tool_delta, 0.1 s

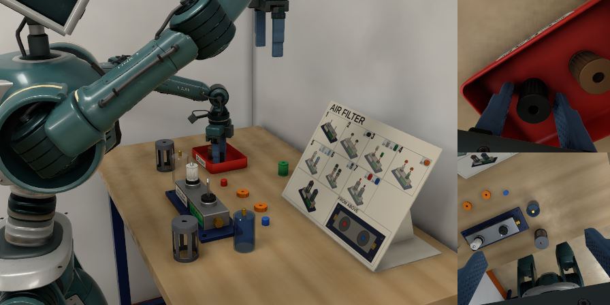R 79 197 1114, 0 100 0, 22 0 -98, 110. L -39 645 1620, 0 100 0, 34 0 94, 45. Base. Camera 674, -1 36 93, 100 1 0

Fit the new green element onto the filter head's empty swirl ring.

R500500500 L500500491501498495500 B500500500
